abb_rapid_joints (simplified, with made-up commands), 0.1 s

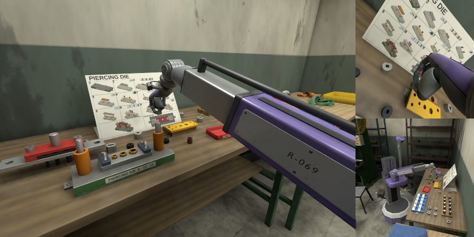R joints -45 107 165 -2 -67 3, 565 533 101, 4 3 -100, 74 67 5, 0, tips 17 44 102, 20 52 101, 6 35 85, -9 31 77, -18 31 69. Torso joints 471. Base. Camera -104 337 323, 93 14 -33, 15 -99 0
MoveAbsJ [-45.3,106.7,164.7,-2.2,-66.8,3.4], v10, fine, tool0;
g_MoveTo 0.0;
Set_thumb [17.1,43.7,101.6];
Set_index [20.4,52.2,100.5];
Set_middle [6.2,35.1,84.7];
Set_ring [-8.8,30.9,76.8];
Set_little [-17.8,31.5,68.6];
Set_torso [470.7];
Set_base [0.0,0.0,0.0];

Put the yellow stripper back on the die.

MoveAbsJ [-40.2,106.9,158.0,1.5,-65.9,-2.0], v300, fine, tool0;
g_MoveTo 0.4;
Set_thumb [22.1,64.7,82.6];
Set_index [25.4,35.1,82.5];
Set_middle [6.2,33.1,80.7];
Set_ring [-8.8,29.9,72.8];
Set_little [-15.8,31.5,64.6];
Set_base [0.2,0.0,0.0];
